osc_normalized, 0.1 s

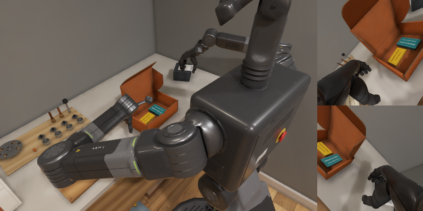R 503 -345 1016, -1 -2 -100, 94 35 -2, 47, tips 15 16 124, 21 77 126, 4 78 126, -12 79 122, -27 81 109. L 457 116 937, 0 0 -100, -98 19 0, 73, tips 15 -3 124, 21 -91 126, 4 -91 125, -13 -91 121, -28 -92 108. Base. Camera -191 443 1639, 59 -48 -64, -66 -75 -5

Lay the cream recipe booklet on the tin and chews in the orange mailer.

[0.000, 0.000, 0.000, 0.000, 0.000, 0.000, 0.02, 0.000, 0.000, 0.000, 0.000, 0.000, 0.000, 0.000, 0.000, 0.000, 0.000, 0.000, 0.000, 0.000, 0.000, 0.000, 0.028, 0.055, -0.005, 0.002, 0.004, -0.112, -0.67, 0.000, 0.000, 0.000, 0.000, -0.010, 0.000, 0.000, -0.007, 0.000, 0.000, -0.008, 0.000, 0.000, -0.006, -0.004, 0.000, 0.000, 0.000]
